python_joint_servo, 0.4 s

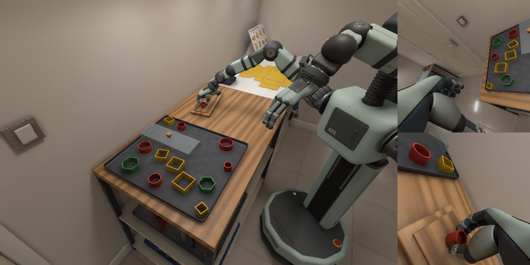R joints 143 37 -33 81 -7 -13 -17, 496 -609 902, -1 -3 -100, 88 -48 0, 22, tips 12 22 105, 20 56 105, 5 56 105, -8 36 47. L joints 156 -1 55 62 73 -42 -30, 519 40 1225, 0 0 -100, -100 0 0, 81, tips 13 10 103, 18 -89 104, 3 -89 105, -11 -90 102. Torso joints 652. Base. Camera 895 395 1547, -27 -73 -63, -94 35 0
right.servo_j([2.487, 0.638, -0.578, 1.406, -0.124, -0.229, -0.294])
right.gripper.move(0.022)
right.move_thumb(0.012, 0.022, 0.105)
right.move_index(0.020, 0.056, 0.105)
right.move_middle(0.005, 0.056, 0.105)
right.move_ring(-0.008, 0.036, 0.047)
left.servo_j([2.720, -0.025, 0.957, 1.073, 1.268, -0.733, -0.518])
left.gripper.move(0.081)
left.move_thumb(0.013, 0.010, 0.103)
left.move_index(0.018, -0.089, 0.104)
left.move_middle(0.003, -0.089, 0.105)
left.move_ring(-0.011, -0.090, 0.102)
torso.move(0.652)
base.move(0.000, 0.000, 0.000)

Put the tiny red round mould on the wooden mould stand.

right.servo_j([2.499, 0.632, -0.584, 1.409, -0.122, -0.239, -0.293])
right.gripper.move(0.028)
right.move_thumb(0.012, 0.017, 0.105)
right.move_index(0.020, 0.060, 0.105)
right.move_middle(0.005, 0.060, 0.105)
